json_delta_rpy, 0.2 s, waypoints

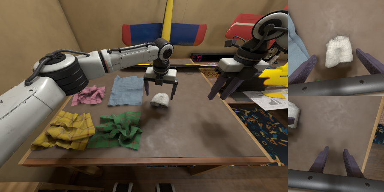R 453 -326 923, 0 0 -100, 1 -100 0, 45. L 539 -86 848, 13 -9 -99, -28 -96 5, 124. Base. Head 0 45. Camera 151 0 1228, 71 0 -71, 0 -100 0

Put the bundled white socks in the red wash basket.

{"right": {"position": {"x": 0.0, "y": -0.1, "z": -0.1}}, "left": {"position": {"x": 1.2, "y": -8.6, "z": -10.9}, "rotation": {"roll": 3.0, "pitch": 1.0, "yaw": 0.0}}, "head": {"pan": 0.1, "tilt": 0.0}}
